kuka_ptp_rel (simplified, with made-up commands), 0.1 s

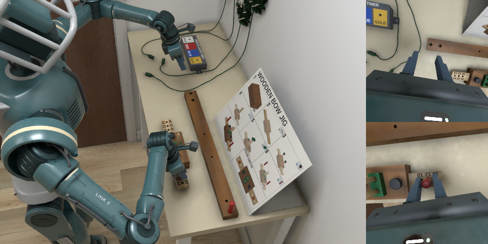R joints 57 40 -78 116 -136 83 66, 439 -124 60, 35 4 -94, 14 -99 1, 26. L joints 74 60 -73 101 -109 79 36, 530 303 176, 34 -3 -94, -8 -100 0, 40. Torso joints 501. Base. Camera 244 -873 1185, 16 65 -75, 98 -21 3

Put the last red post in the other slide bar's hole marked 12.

R: PTP_REL {A1 0.53, A2 0.06, A3 0.44, A4 0.50, A5 0.71, A6 0.74, A7 0.00}
